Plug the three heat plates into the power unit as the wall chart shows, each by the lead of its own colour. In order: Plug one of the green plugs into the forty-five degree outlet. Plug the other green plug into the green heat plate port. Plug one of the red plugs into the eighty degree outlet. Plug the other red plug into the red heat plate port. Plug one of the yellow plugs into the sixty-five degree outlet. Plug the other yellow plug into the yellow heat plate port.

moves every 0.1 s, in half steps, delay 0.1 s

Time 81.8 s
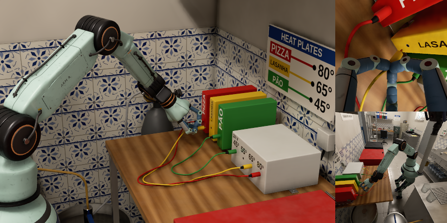C522 R527688681563575519561467428001t500490633i504503630m492507634e451584613

R510500505500508500500i490494493
R515500508500510500500i490494492m514490487
R515498508500508500500t500512491m515490487
R514500504501506502500
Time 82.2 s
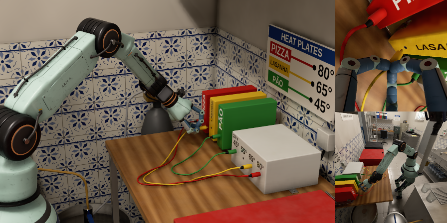C522 R529688682564575516557467425001t500490633i504503630m492507634e452586614

R512504498
R510508497
R510508497
R508506498
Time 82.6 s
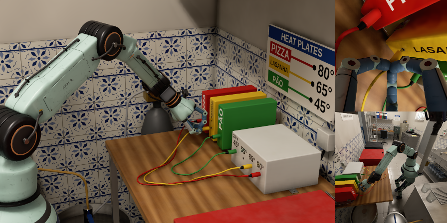C522 R531689682564576515556468424001t500491633i504503630m492507634e453589615

R506502500
R509500501t500513490i489493490m516489484
R509500503t500514489i487492489m518488483
R514498504t500516488i485491487m520487481
